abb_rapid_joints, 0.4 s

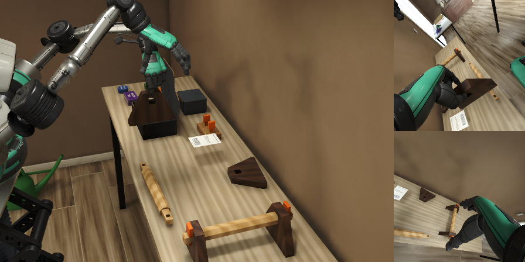R joints 137 10 -81 46 -95 97 -144, 586 -59 531, 0 0 -100, 100 0 0, 96, tips 15 -12 123, 21 106 124, 4 106 125, -13 107 122, -28 104 102. L joints -41 132 60 77 145 -76 -56, 539 210 333, 1 0 -100, -20 98 0, 11, tips 17 -29 124, 15 -65 125, 6 -45 62, -11 -43 56, -22 -42 51. Torso joints 224. Base. Camera 571 -1235 1022, 8 86 -51, 100 -9 0
T_ROB_R: MoveAbsJ [136.8,9.7,-81.5,45.8,-95.2,97.1,-144.3], vmax, fine, tool0;
T_ROB_R: g_MoveTo 96.0;
T_ROB_R: Set_thumb [14.9,-12.0,123.1];
T_ROB_R: Set_index [21.1,105.6,124.2];
T_ROB_R: Set_middle [3.9,106.3,125.3];
T_ROB_R: Set_ring [-12.6,106.7,121.6];
T_ROB_R: Set_little [-28.2,104.4,102.2];
T_ROB_L: MoveAbsJ [-40.8,132.3,60.1,76.8,144.9,-76.4,-56.2], vmax, fine, tool0;
T_ROB_L: g_MoveTo 11.3;
T_ROB_L: Set_thumb [17.0,-28.8,123.9];
T_ROB_L: Set_index [14.9,-65.2,125.0];
T_ROB_L: Set_middle [6.4,-44.9,62.3];
T_ROB_L: Set_ring [-10.5,-42.6,55.5];
T_ROB_L: Set_little [-22.1,-42.1,50.8];
Set_torso [224.3];
Set_base [0.0,0.0,0.0];

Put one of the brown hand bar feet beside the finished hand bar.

T_ROB_R: MoveAbsJ [136.8,10.1,-81.4,46.0,-95.2,97.0,-144.3], vmax, fine, tool0;
T_ROB_L: MoveAbsJ [-40.7,132.6,60.2,76.7,144.9,-76.4,-56.0], vmax, fine, tool0;
T_ROB_L: g_MoveTo 0.0;
T_ROB_L: Set_thumb [17.0,-57.8,112.9];
T_ROB_L: Set_index [20.2,-35.9,112.7];
T_ROB_L: Set_middle [6.4,-45.0,62.3];
T_ROB_L: Set_ring [-10.3,-42.6,55.5];
T_ROB_L: Set_little [-21.6,-41.7,51.4];
Set_base [16.3,-36.3,0.9];
